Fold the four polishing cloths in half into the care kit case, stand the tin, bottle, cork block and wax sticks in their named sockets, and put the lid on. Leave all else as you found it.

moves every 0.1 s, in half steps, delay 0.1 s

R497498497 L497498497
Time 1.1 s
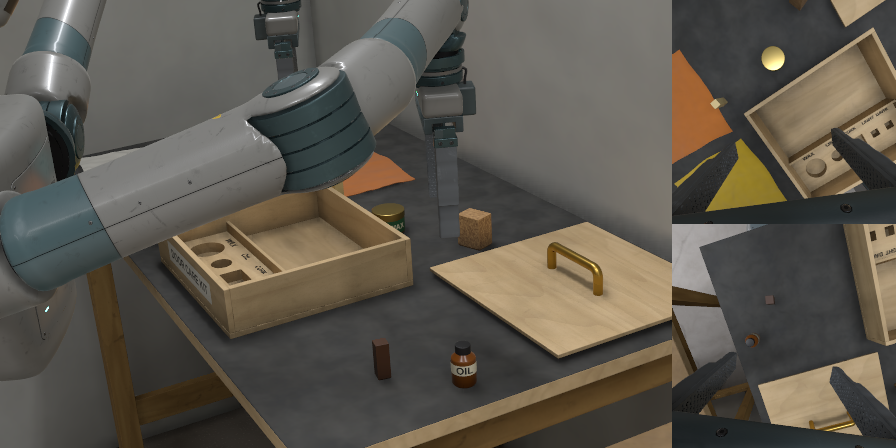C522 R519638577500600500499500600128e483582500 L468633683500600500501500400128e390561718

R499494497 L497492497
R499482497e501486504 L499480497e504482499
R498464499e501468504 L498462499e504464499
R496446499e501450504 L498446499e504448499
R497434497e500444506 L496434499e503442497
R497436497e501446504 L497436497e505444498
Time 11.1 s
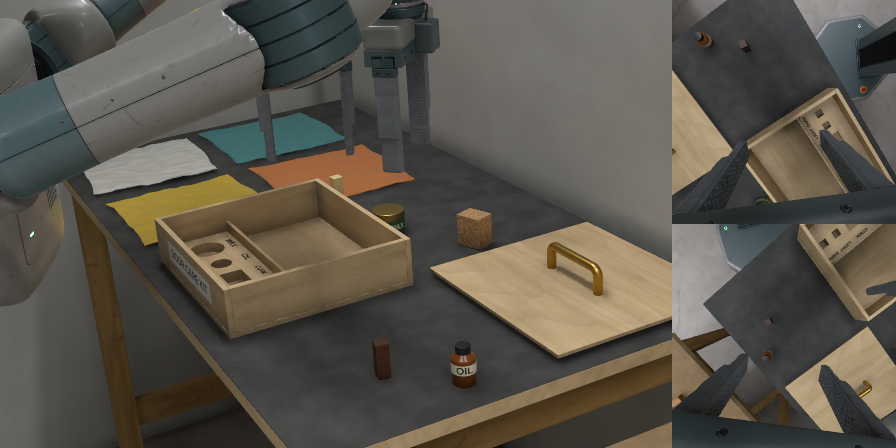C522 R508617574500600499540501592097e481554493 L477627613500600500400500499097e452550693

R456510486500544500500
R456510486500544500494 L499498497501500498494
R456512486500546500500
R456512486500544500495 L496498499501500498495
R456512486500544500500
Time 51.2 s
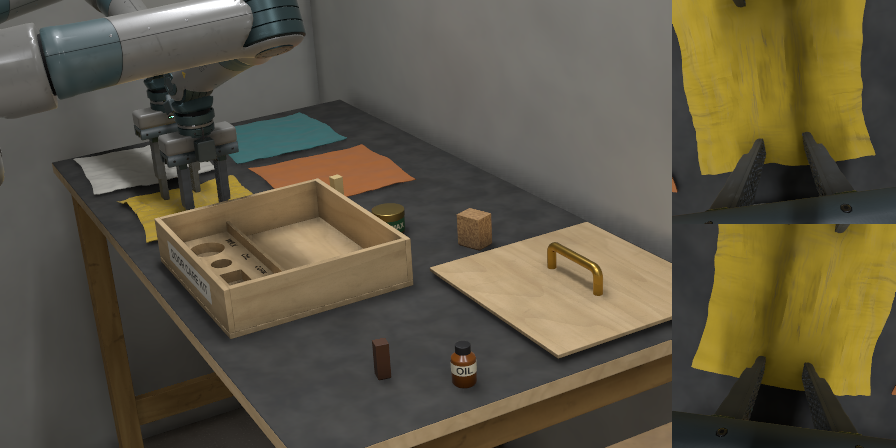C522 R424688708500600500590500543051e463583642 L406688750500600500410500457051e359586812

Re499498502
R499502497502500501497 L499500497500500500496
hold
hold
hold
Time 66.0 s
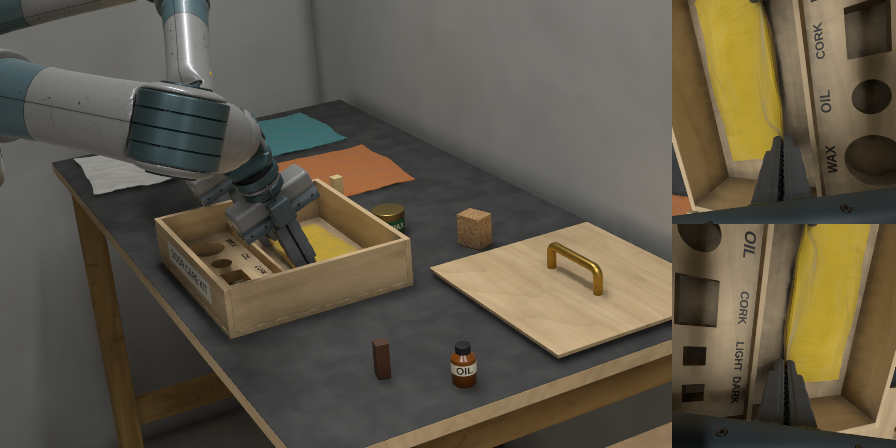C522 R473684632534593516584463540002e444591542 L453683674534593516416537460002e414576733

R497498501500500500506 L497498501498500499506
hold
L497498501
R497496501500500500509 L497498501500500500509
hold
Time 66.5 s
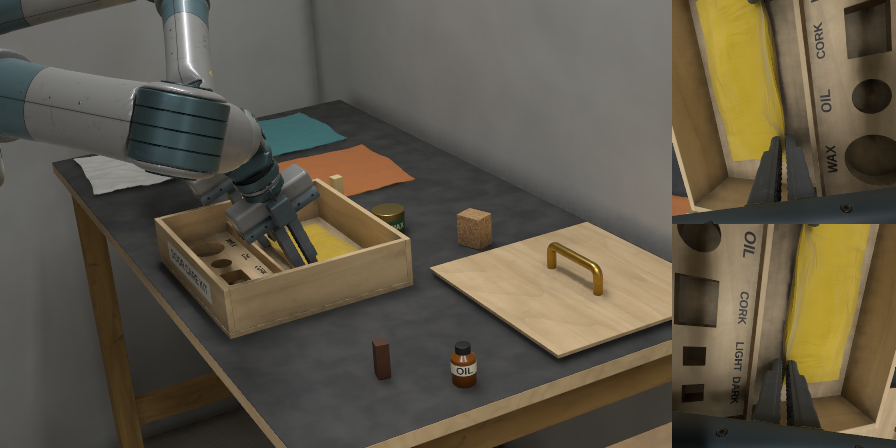C522 R473684632534593516584463540007e444591542 L453683674534593516416537460007e414576734

hold
hold
R496496499 L496496501
R494494498 L494492498
R489488496 L491486497
R485480495 L485478495
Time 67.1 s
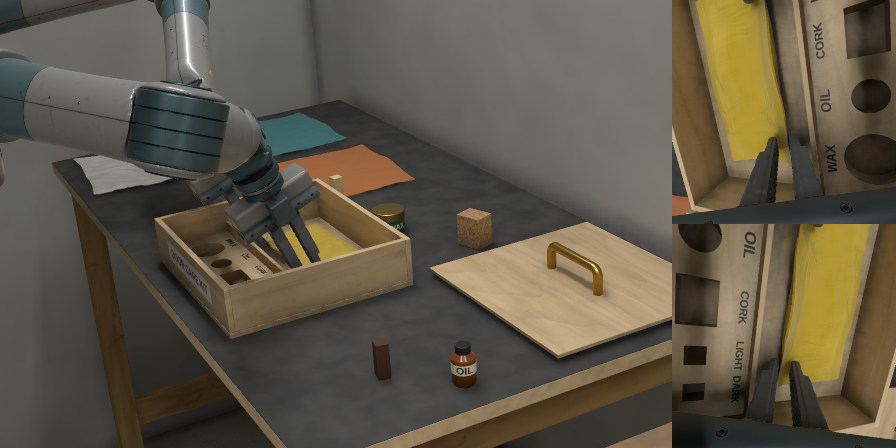C522 R473683632534593516584463540016e443591542 L453683674534593516416537460016e414576734

R485472495500500500503 L483474494501500498503
R486468497 L485470495
R490466499500500500503 L490466499499500502505
R492462499499500504500 L494460500498500506500
R496456501495500509504e503474503 L495454502497500509504
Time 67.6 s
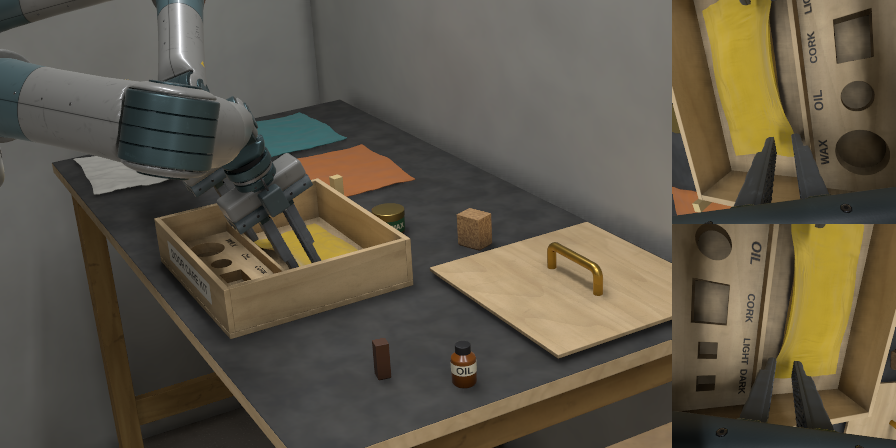C522 R471678631533593516584463540022e442590539 L451678672534593516416538460022e413572734

R497450503493500514500e509466510 L495450502493500513500
R498446506492500516504e514462520 L497446503492500516504
R498444506491500518500 L498446506491500518500
R499444508491500518507 L501446509491500520507
R504444514491500520500 L504446514491500520500
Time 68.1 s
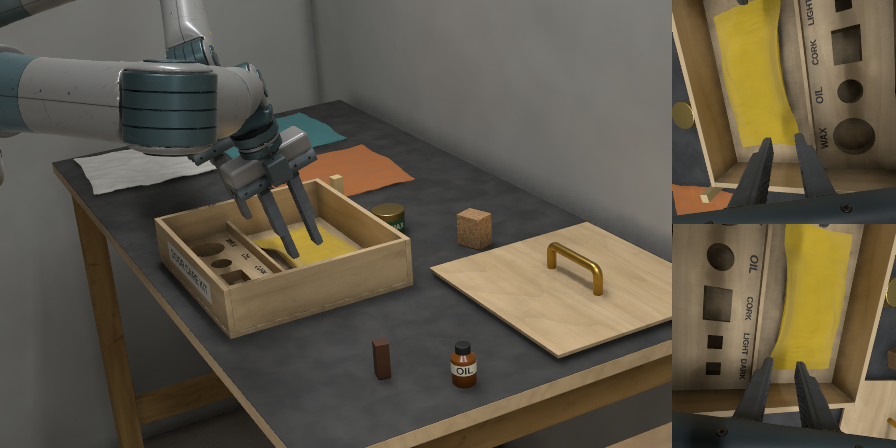C522 R471668631525596512587473541030e443583541 L450668673525596512413527458030e411567739

R507446522491500520508 L510446520491500520508
R515446531489500519500 L513446528491500520500
R520446535489500519507 L520448535491500520507e490496533
R521448537489500519500 L521450537491500518500
R520454535492500516508 L520456535492500516508
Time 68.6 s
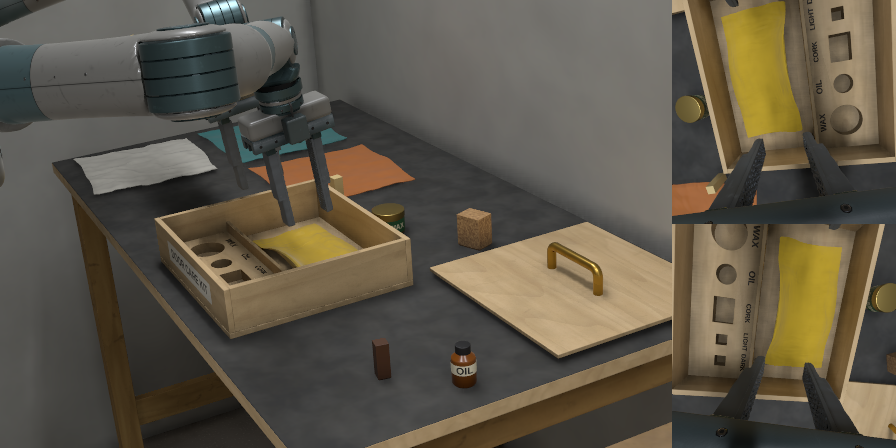C522 R473657635510599505590489543052e449576550 L453656678510599505410511457052e409566747

R515462529495500513500 L515462529493500513500
R510474520497500509500 L510472520495500509500
R504484512 L505484510
L501494504499500502500
R497496501
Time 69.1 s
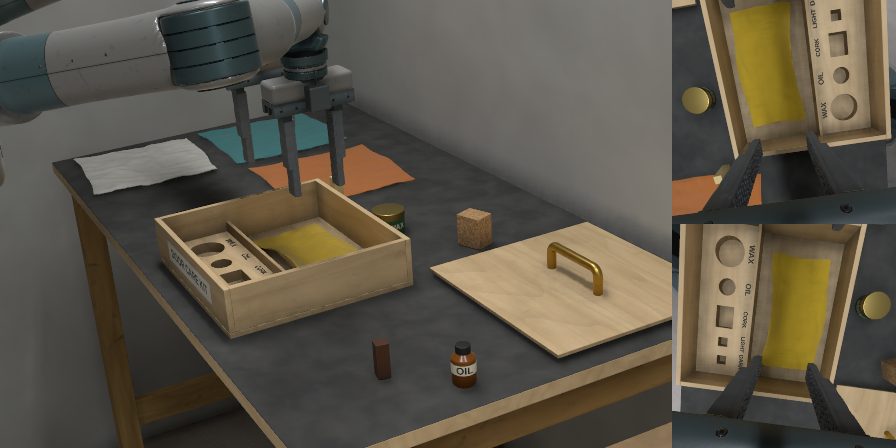C522 R477649641500600500590500543060e454571560 L457649683500600500410500457060e408565751

hold
hold
hold
R500498523 L499498525
R502500547 L502500549
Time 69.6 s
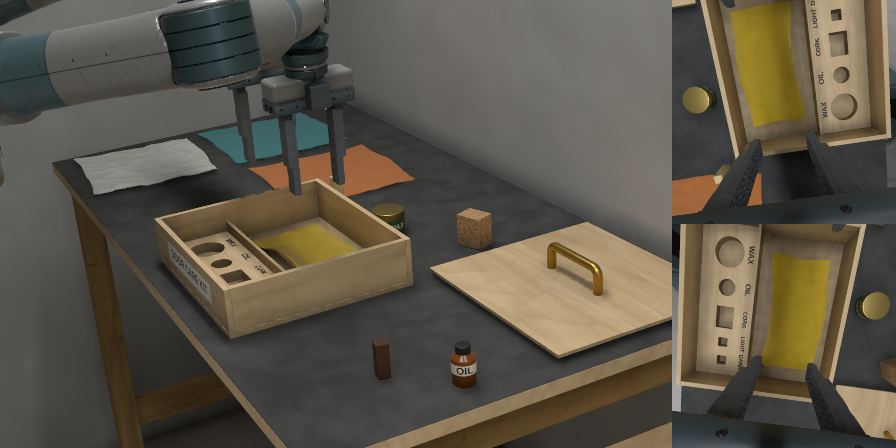C522 R477649641500600500590500543060e454571560 L457649683500600500410500457060e408566751

R504500573e533486575 L505500576
R505500589 L506502591500502500500
R505500599500502500500 L507500605e473504565
R506500608 L507500613500502500500e470506568
R507500617 L508500620e467506569
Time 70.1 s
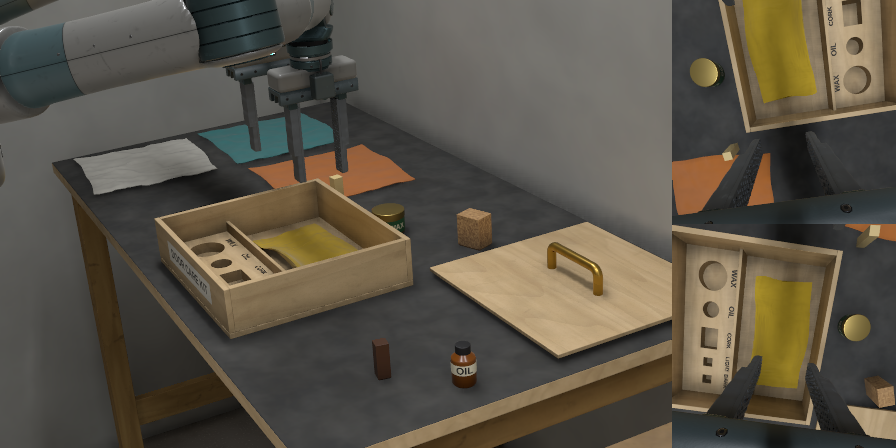C522 R478650658500600500590500543060e459569574 L459650701500600500409500458060e404567762

R508500622501502498500 L509500624500502500500
R506502625 L509502629
R508502626501502498500 L511502629500502500500
R509502624 L510504627e465516557
R508504620501502498500 L511504623e467516550
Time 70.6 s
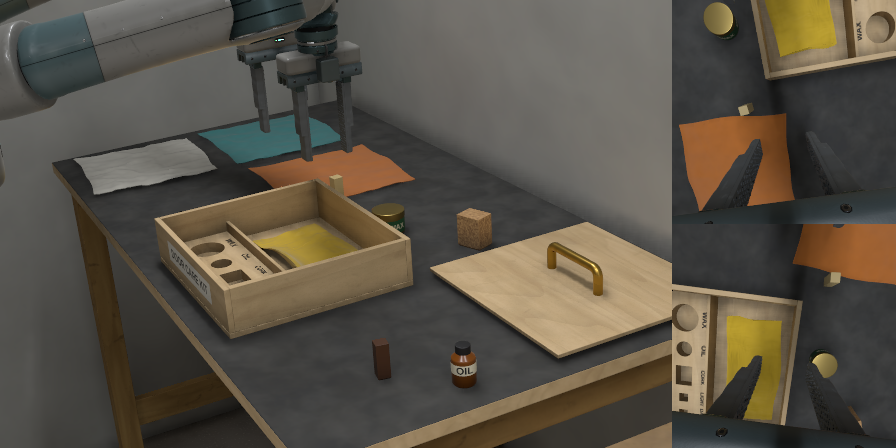C522 R481650684500600500591500541060e465568599 L461650728500600499409500459060e395569778

R508504613 L510504616503502499500e470514542
R509506607503502499500 L510506608e475516536
R509512599 L511512600
R511518595503502499500 L513520596500502500500
R511532593 L513532594
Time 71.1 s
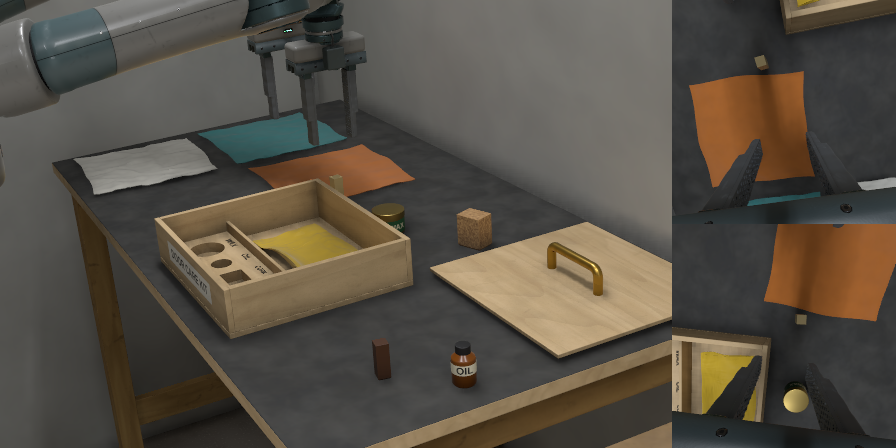C522 R483652708500600500592500540060e465570623 L464652752500600500408500460060e388571788

R513544594501502498500 L513542594
R512554591 L514552592
R512558587 L515556590e500540506
R510558578 L514558581503502499500e504540501
R511554570501502498500 L512554572
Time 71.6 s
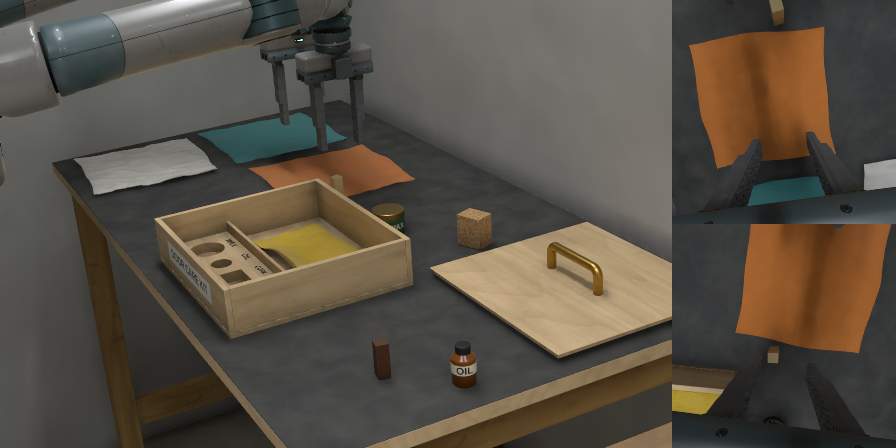C522 R486663728500600500592500539060e462579645 L467663772500600499408499461060e385580792

R510546556 L509546558
R505536544 L507536547
R503520527 L503520527
R500508511 L500506511
hold
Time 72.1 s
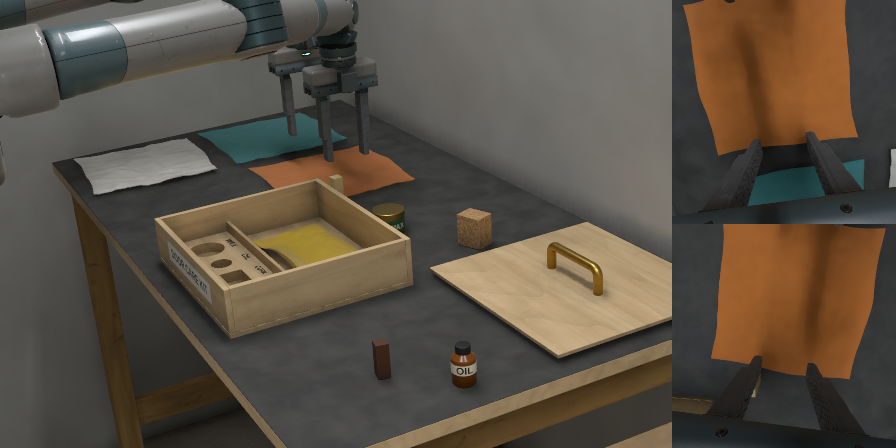C522 R487672740500600500592500538060e455588661 L469672784500600500408500461060e385586793

hold
hold
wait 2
R498498495 L499498496
hold
hold
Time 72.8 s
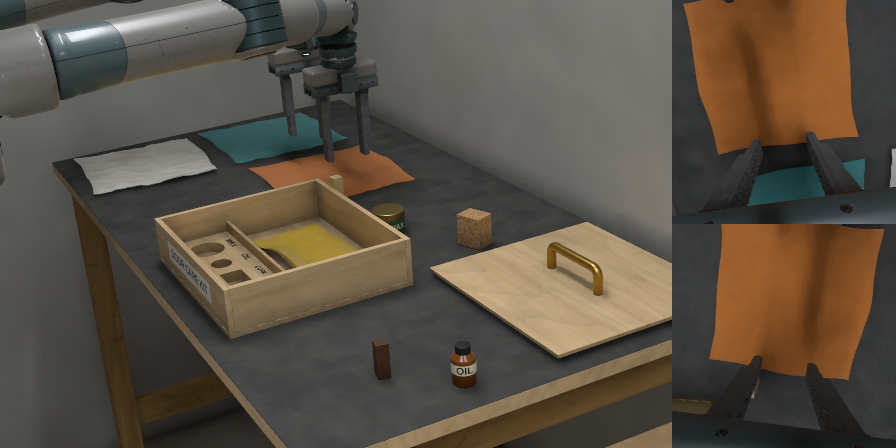C522 R487672740500600500592500539060e455588661 L469672784500600500408500461060e385586793

R499496496
hold
L499498497
hold
R497502497 L499502496
R497512497 L499510496
R498524495 L499522496
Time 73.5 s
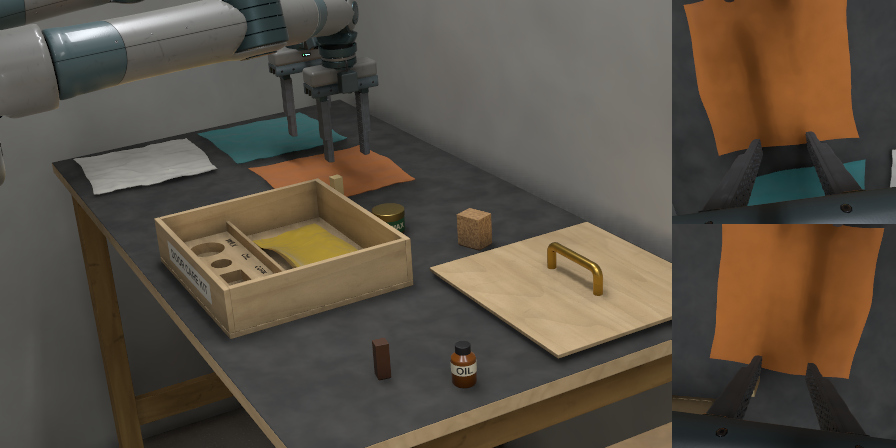C522 R488672739500600500592500539060e456588661 L469672783500600500408500461060e386586793

R499534496 L499532497500502500500
R499538496 L501538498
R499542496500502500500 L501540496
R499540496 L499540496
R498538495 L499536496
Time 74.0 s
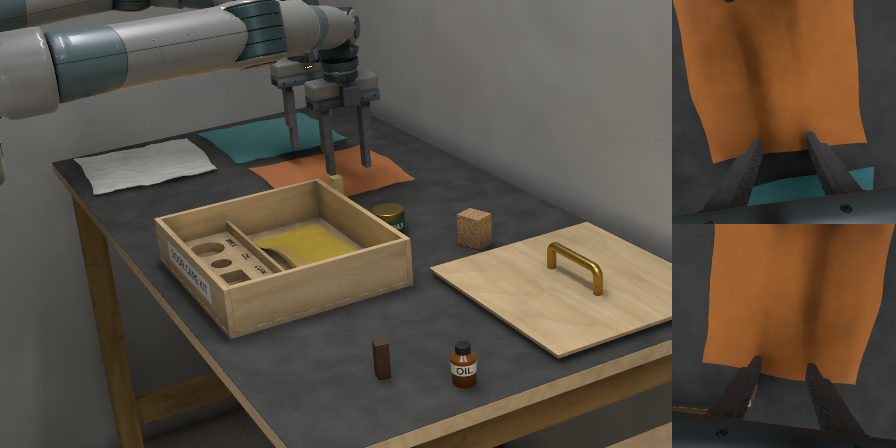C522 R488679739500600500592500538060e455593661 L470679783500600500407500462060e387591792

R497532497 L499532496
R499528497 L499528497e511522487
R499524497 L499522497e508516488
R499518496 L498518499e508510488
R498510495 L497512497e508510490
